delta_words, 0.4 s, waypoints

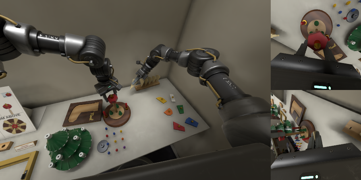R -12 469 501, -63 72 -28, 34 58 74, 2. L -145 423 331, 0 100 0, -73 0 -68, 51. Base. Camera 607, 0 74 68, 100 0 0

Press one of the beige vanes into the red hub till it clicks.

R left 14 up 16 near 33 tipnear 10 ccw 4 tipleft 15 close 2 L right 0 ccw 1 close 10 B500500500
